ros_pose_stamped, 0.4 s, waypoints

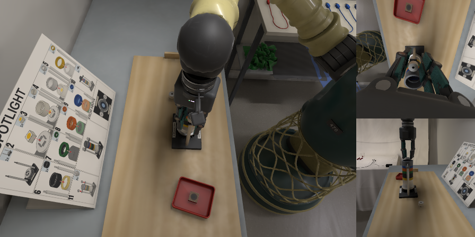R 738 -133 212, 0 1 -100, 74 -68 -1, 30. Camera 895 86 655, -25 -46 -85, -91 41 5
pose: {position: {x: 0.7383, y: -0.1332, z: 0.2118}, orientation: {x: -0.916, y: -0.402, z: -0.001, w: 0.004}}
gripper: {position: 0.0305}

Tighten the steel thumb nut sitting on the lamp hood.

pose: {position: {x: 0.7216, y: -0.1284, z: 0.2123}, orientation: {x: -0.653, y: -0.757, z: -0.005, w: 0.003}}
